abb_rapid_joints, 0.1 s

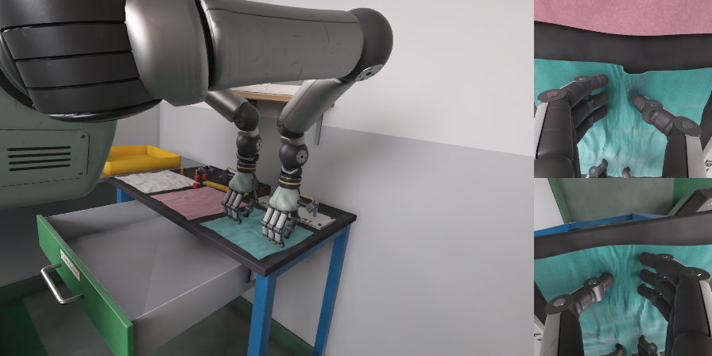R joints 106 22 -128 92 -58 14 -17, 558 -147 807, 0 0 -100, -100 6 0, 31, tips 0 -21 142, 23 28 145, 0 28 145, -23 25 145. L joints 105 3 -128 80 -56 22 -15, 569 26 806, -1 1 -100, 100 -6 -1, 28, tips 0 21 142, 23 -26 145, 0 -25 145, -23 -27 145. Torso joints 665. Base. Camera -30 -536 1153, 76 60 -25, 64 -76 11
T_ROB_R: MoveAbsJ [106.1,21.5,-127.5,92.2,-58.0,13.9,-17.2], vmax, fine, tool0;
T_ROB_R: g_MoveTo 30.6;
T_ROB_R: Set_thumb [0.0,-20.6,141.7];
T_ROB_R: Set_index [23.0,27.7,145.2];
T_ROB_R: Set_middle [0.0,27.7,145.4];
T_ROB_R: Set_ring [-23.0,25.1,144.8];
T_ROB_L: MoveAbsJ [105.1,2.5,-128.4,79.9,-55.7,21.6,-15.0], vmax, fine, tool0;
T_ROB_L: g_MoveTo 27.8;
T_ROB_L: Set_thumb [0.0,20.9,141.6];
T_ROB_L: Set_index [23.0,-25.9,145.1];
T_ROB_L: Set_middle [0.0,-24.6,144.8];
T_ROB_L: Set_ring [-23.0,-26.6,144.9];
Set_torso [665.5];
Set_base [0.0,0.0,0.0];

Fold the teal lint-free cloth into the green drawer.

T_ROB_R: MoveAbsJ [105.9,21.6,-127.6,92.2,-57.7,13.4,-17.2], vmax, fine, tool0;
T_ROB_R: g_MoveTo 0.0;
T_ROB_R: Set_thumb [0.0,-2.6,134.7];
T_ROB_R: Set_index [23.0,12.6,142.2];
T_ROB_R: Set_middle [0.0,12.7,142.4];
T_ROB_R: Set_ring [-23.0,13.1,142.8];
T_ROB_L: MoveAbsJ [105.0,2.5,-128.5,79.9,-55.5,21.2,-15.0], vmax, fine, tool0;
T_ROB_L: g_MoveTo 0.0;
T_ROB_L: Set_thumb [0.0,2.9,135.6];
T_ROB_L: Set_index [23.0,-11.9,143.1];
T_ROB_L: Set_middle [0.0,-12.6,142.8];
T_ROB_L: Set_ring [-23.0,-12.6,142.9];
Set_base [-0.1,0.1,0.0];
